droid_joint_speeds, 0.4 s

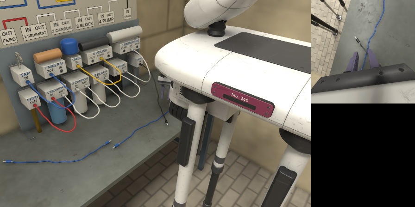R joints 95 88 -90 101 111 -100 -112, 560 -278 136, -20 37 -91, 87 49 0, 28. Torso joints 612. Base. Camera -154 637 855, 54 -63 -55, -74 -67 3

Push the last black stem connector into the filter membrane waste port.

[0.04, 0.04, -0.36, 0.49, -0.22, 0.14, -0.52, 0.74, 0.009, 0.000, 0.000, 0.000]
